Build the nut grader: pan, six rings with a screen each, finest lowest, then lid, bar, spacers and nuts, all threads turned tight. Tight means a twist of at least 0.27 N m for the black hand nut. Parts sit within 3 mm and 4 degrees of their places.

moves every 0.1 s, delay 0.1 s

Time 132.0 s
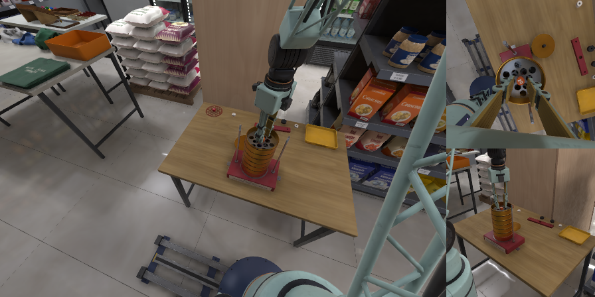C552 R542630379500600500572500570039e547454306

R490475539
R487490552
R487504554
R489520552
R491532547
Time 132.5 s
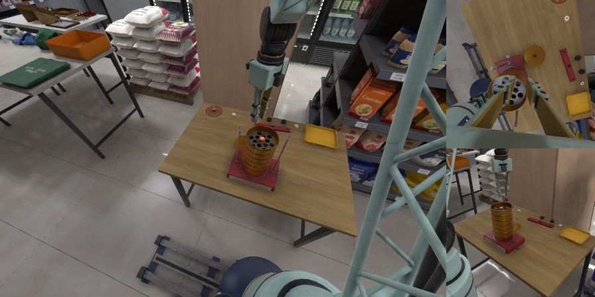C552 R537624402500600498572501570034e544460317

R494543539
R496549532
R498553526
R500555522
R501556519
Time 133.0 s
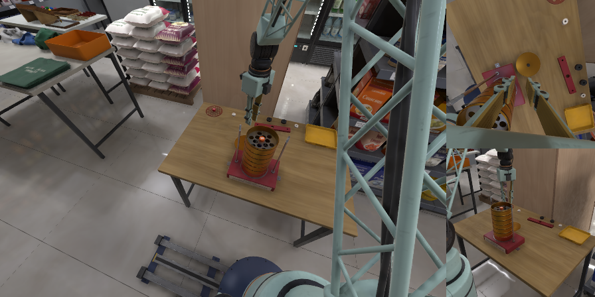C552 R535648418500600498572502570034e542478340

R501557517
R501557516
R501557515
R501554513
R501549510
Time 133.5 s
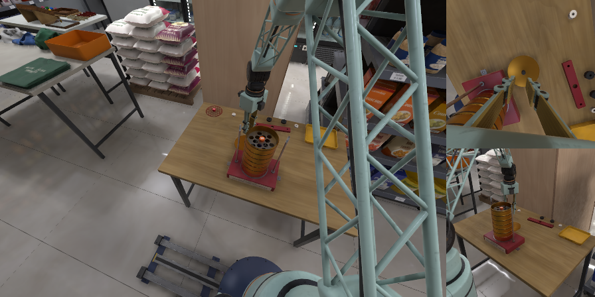C552 R536677426500600498572502570034e541498357

R501540506
R501533503
R501522501
R500513501
R500506500
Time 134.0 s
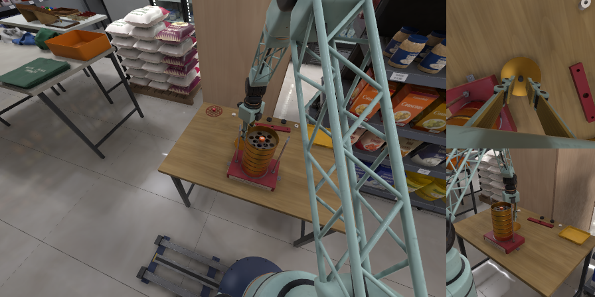C552 R536691428500600499572501570034e541508365

hold
hold
hold
R500506500
R501512500
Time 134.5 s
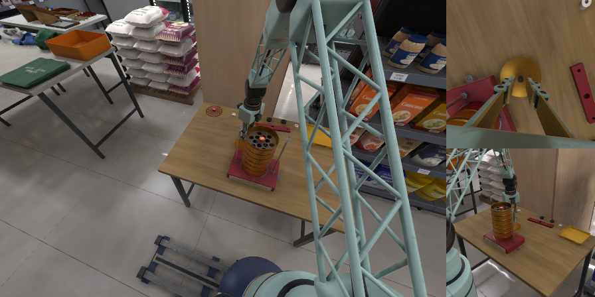C552 R536692428500600500572500570034e541508365

R501518500
R500519500
R500516500
R500512500
R500505500
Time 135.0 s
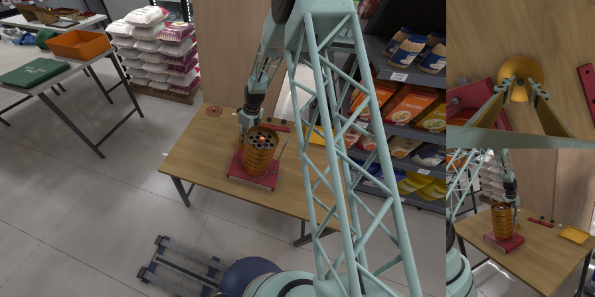C552 R536700428500600499572501570034e541514368

hold
hold
R500500500500500500481
hold
hold
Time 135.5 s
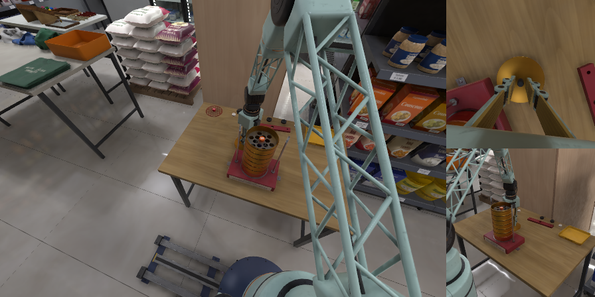C552 R536701428500600500572500570026e541515369

hold
hold
hold
R500500500500500500497
R500500500500500500497
R500500500500500500497
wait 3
R500500500500500500497
R500500500500500500497
R500500500500500500497
R500500500500500500497
R500497500500500500497
R500492500500500500497
R502481503
R503469509
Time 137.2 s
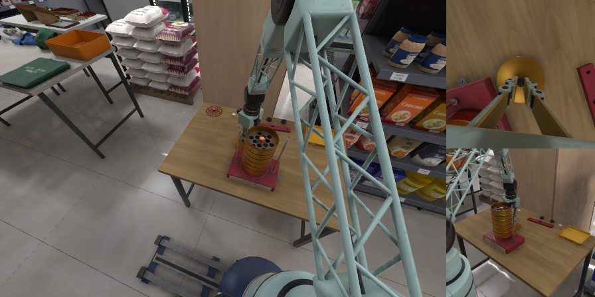C552 R536699428500600500572500570018e541512367

R504457512
R505449513
R504443510
R502441506
R500441500
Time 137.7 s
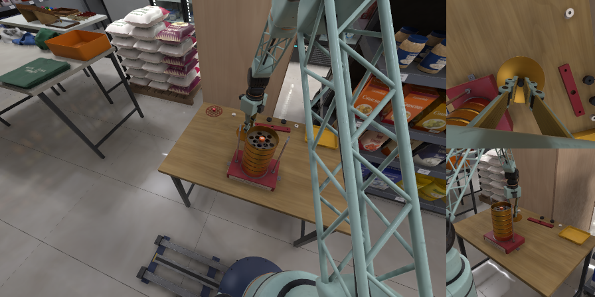C552 R538678433500600500572500570018e543501360

R500442496
R499442492
R499442488
R498443484
R499445480
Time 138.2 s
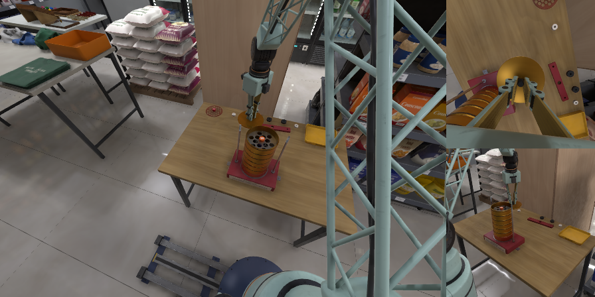C552 R538645430500600501572499570018e544479341

R499448474
R501451468
R502459460
R504468452
R505479446
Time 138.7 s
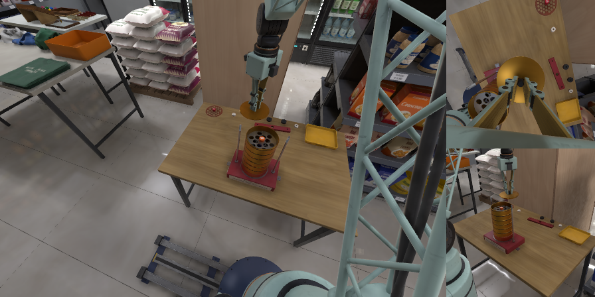C552 R538621414500600502572499570018e545461318

R507489443
R508500444
R508508448
R506513456
R505515466
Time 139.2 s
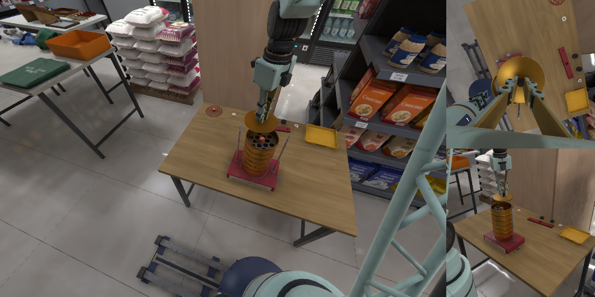C552 R541618387500600502572499570018e547451300

R503515478
R502512488
R501508495
R500503498
hold
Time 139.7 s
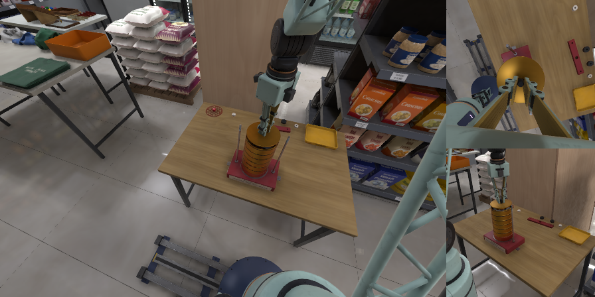C552 R543624378500600500572500570018e547451301

hold
hold
R500502500
R500504500
R500506501
